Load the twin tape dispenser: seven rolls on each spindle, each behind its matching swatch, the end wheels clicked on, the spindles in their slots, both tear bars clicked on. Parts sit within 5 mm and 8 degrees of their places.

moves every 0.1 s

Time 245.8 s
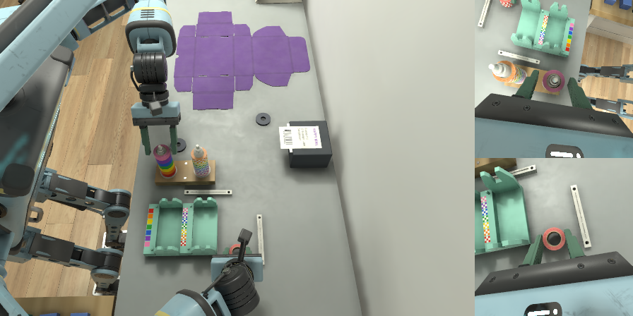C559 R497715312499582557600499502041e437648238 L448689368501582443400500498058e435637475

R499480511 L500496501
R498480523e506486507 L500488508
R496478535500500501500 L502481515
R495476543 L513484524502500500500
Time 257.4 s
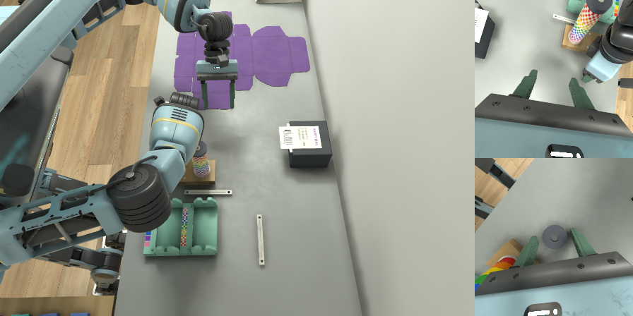C559 R452720394477597513549500587064e455641315 L485693408501582443400500498064e423644486

hold
hold
R500501500500500499470
hold
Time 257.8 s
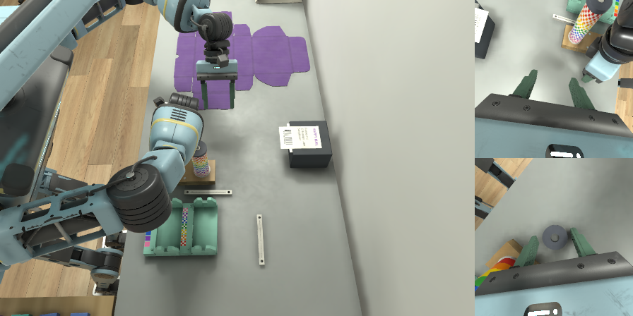C559 R452720394478597513549500587063e455641315 L485693408501582443400500498064e423644486

R500501500500500500500
hold
hold
hold
R501496500
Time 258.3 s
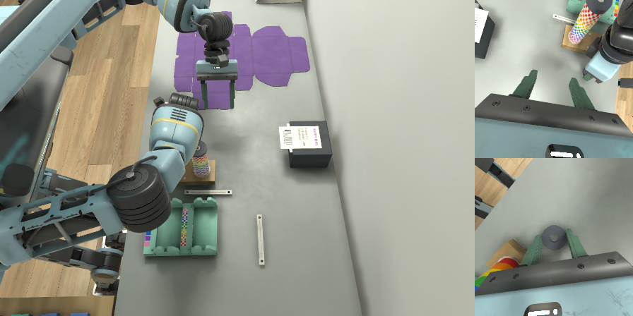C559 R452720394478597512549500587046e455641315 L485693408501582443400500498064e423644486

R500488500
R500480500 L499500497498500500500
R500478500 L497501493494500500500
R500476500500504500500 L495503488490500500500
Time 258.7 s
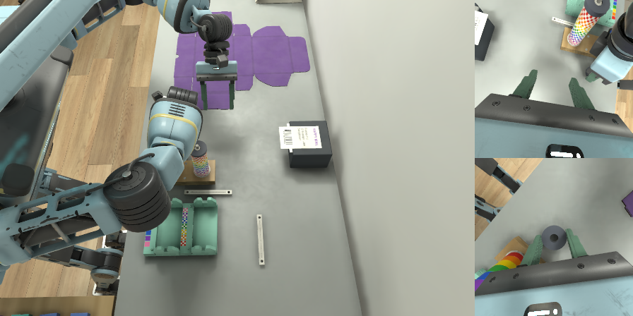C559 R452714394478597513549500587046e455637314 L485693407501581441400500499064e422645487

R500472501500510500500 L493503483486500500500
R501464501500515500500e497472492 L492503479484500500500
R500457501500517501500e495467492 L491504479483500500500
R500453500500518501500 L491503479483500500500
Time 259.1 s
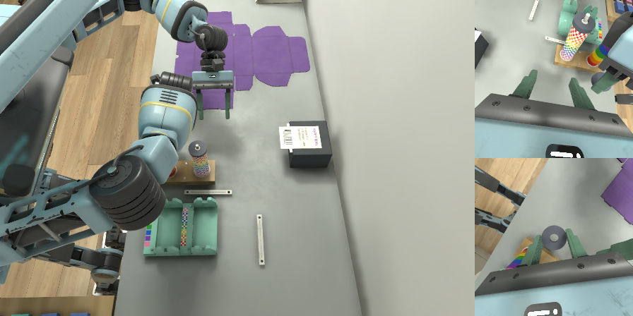C559 R452698394481597517566500575046e454626311 L481695398501564423400500499064e420652488

R501453500500519501500 L491503479483500500500
R500459496500519501500 L491503479482500500500
R499465491500519500500 L491503479482500500500
R498472481499519500500 L491503480483500500500
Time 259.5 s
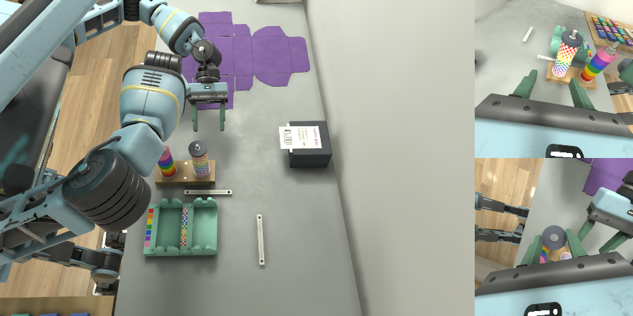C559 R453681393486597522583500556046e451613305 L478696390501544410400500499064e418661488

R495479468499518500500 L491503480483500500500
R494488459500518501500e489476458 L491503480483500500500
R494495457500519501500 L492503481483500500500
R494504457500518500500e491492458 L493502484485500500500
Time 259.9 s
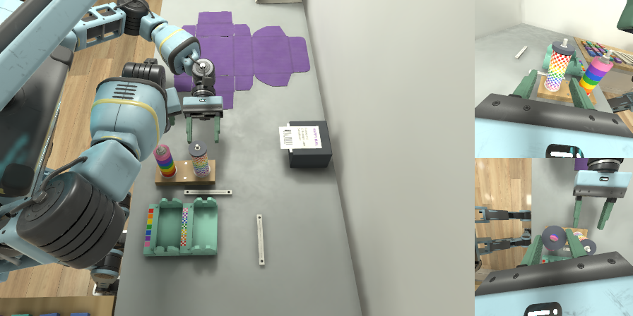C559 R451673379492597525595500530046e446603288 L474697381501520402400500499064e416673485

R494513458499517500500e494502458 L494502489489500500500
R495517464499515501500e496507466 L497501493494500500500
R496516474499512501500e499510475 L499500497e501502499
R498512485500507500500e501510485 L500500499499500500500e501498500
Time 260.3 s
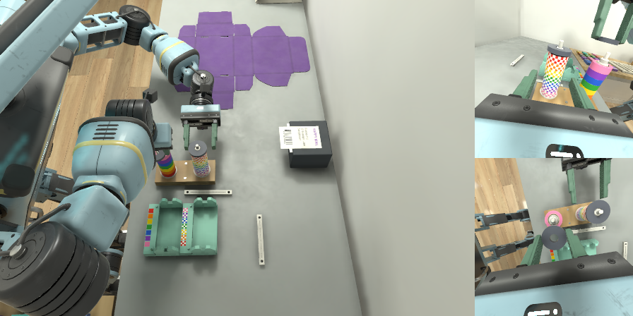C559 R448679361499597526600500504046e445605273 L472698377501506400400500499064e416678483

R499506494500503500500e501505493 L500500500
Re501502499
hold
hold
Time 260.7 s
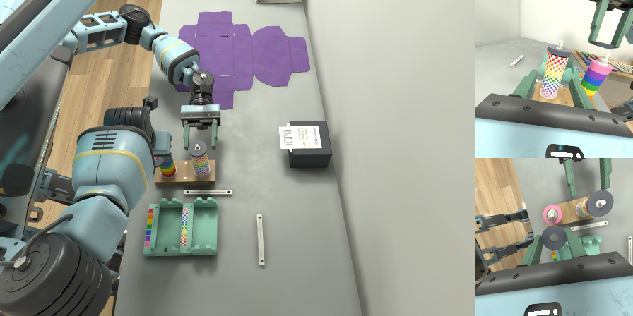C559 R448681359499597526600500501046e445607271 L472697377501505400400500499064e416678483

R501500511
R502501522
R503503525
R502504520
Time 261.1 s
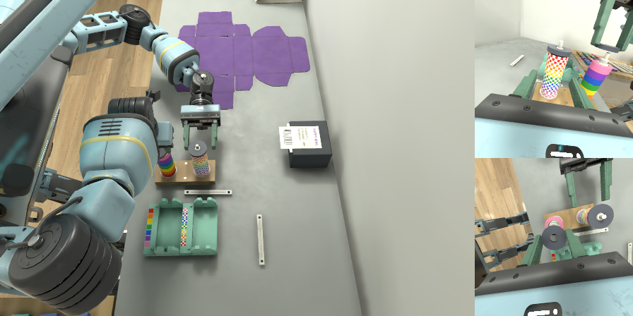C559 R449682366499597525600500502046e448607278 L472698377501505400400500499064e416678483

R501507512 L500500500
R500511505
R500512501
R500512500
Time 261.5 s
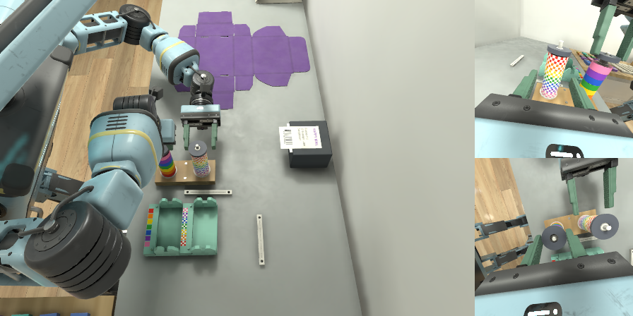C559 R449686370499597526600500502046e449609282 L472698377501505400400500499064e416678483

R500511500
R500510501
R500514501e502502505
R500517501e502502506
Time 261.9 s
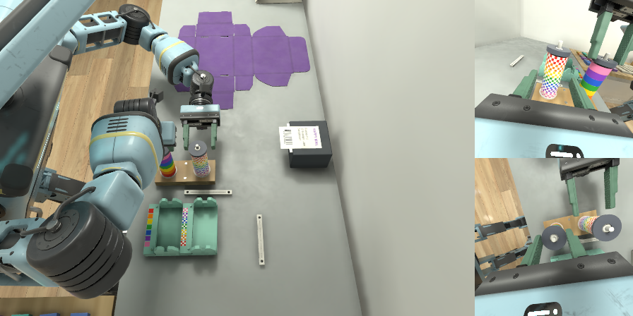C559 R449687370500596527600499501046e449609283 L472697377501505400400500499064e416678483

R500517500e503506506
hold
R500507499
R500501498
